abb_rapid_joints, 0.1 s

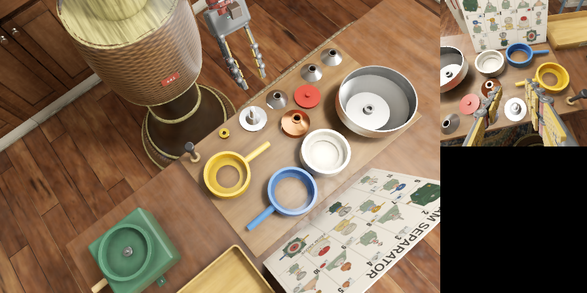R joints -42 -1 40 134 -127 38 -10, 399 144 251, 67 -5 -74, -6 -100 0, 44. Torso joints 316. Camera 764 -96 939, -34 10 -94, 54 83 -11
MoveAbsJ [-42.3,-0.8,40.2,133.9,-126.7,37.6,-9.7], vmax, fine, tool0;
g_MoveTo 44.2;
Set_torso [315.7];

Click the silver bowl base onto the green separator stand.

MoveAbsJ [-42.3,-1.1,40.0,134.2,-126.4,37.4,-10.0], vmax, fine, tool0;
Set_torso [290.6];
